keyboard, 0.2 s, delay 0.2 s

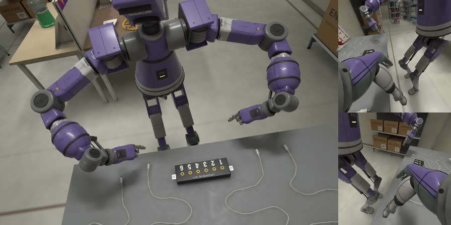R -301 816 463, -7 89 45, 99 0 16, 72, tips 15 -12 123, 15 105 124, 6 44 74, -10 40 66. L 217 816 599, -11 89 44, 97 0 24, 72, tips 15 12 123, 15 -105 124, 6 -43 74, -10 -40 66. Base. Camera 941, -12 77 63, 99 15 0

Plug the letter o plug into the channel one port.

B 32 26 -3.1
